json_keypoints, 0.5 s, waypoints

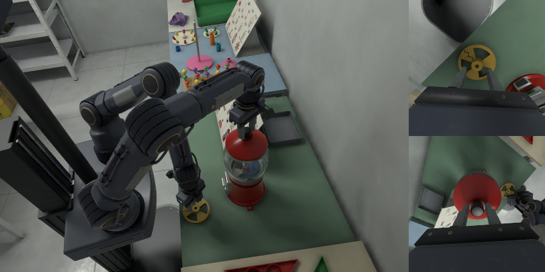R 531 -85 373, 0 0 -100, -90 -43 0, 40. L 303 -116 68, 0 -1 -100, 82 57 0, 48. Base. Camera 299 -638 1050, 11 65 -75, 96 -27 -10
{"right": {"points": [530.8, -84.9, 492.8, 558.0, -71.6, 372.8, 504.0, -97.6, 372.7]}, "left": {"points": [303.2, -114.9, 187.8, 330.9, -96.3, 67.7, 275.4, -135.0, 67.9]}, "base": [0.0, 0.0, 0.000]}

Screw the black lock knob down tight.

{"right": {"points": [530.7, -85.2, 492.9, 532.0, -65.9, 372.9, 530.4, -104.7, 372.9]}, "left": {"points": [303.3, -115.0, 187.7, 331.0, -96.4, 67.6, 275.5, -135.1, 67.9]}, "base": [-0.1, 0.0, 0.001]}
